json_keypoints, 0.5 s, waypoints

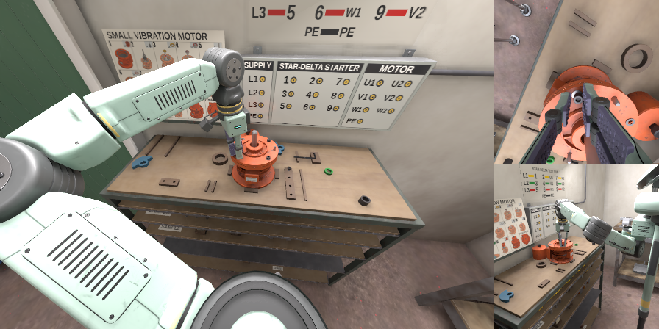R 643 106 161, 8 -7 -99, 85 53 3, 16. Base. Head 9 43. Camera 238 13 495, 72 11 -68, 15 -99 0
{"arm": {"points": [633.6, 114.3, 280.6, 627.8, 96.3, 160.8, 658.5, 115.2, 161.9]}, "base": [0.0, 0.0, 0.000], "head": [0.153, 0.754]}

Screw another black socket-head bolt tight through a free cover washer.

{"arm": {"points": [633.2, 115.1, 279.9, 629.3, 110.2, 159.2, 656.4, 103.5, 161.9]}}
